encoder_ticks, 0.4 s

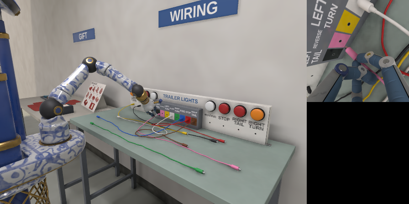R joints -9 45 -54 102 95 46 88, 632 -242 55, 65 -5 -76, -76 6 -65, 12, tips 0 26 112, 8 1 143, -7 1 143. Torso joints 500. Base. Camera -343 -999 426, 76 61 -22, 62 -78 -1
1944,2565,1431,3204,3128,2567,3052,12,0,26,112,8,1,143,-7,1,143,500,0,0,2048

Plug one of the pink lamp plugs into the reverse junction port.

1944,2582,1421,3159,3063,2578,3132,14,0,26,112,-9,0,132,10,-1,133,500,0,0,2048
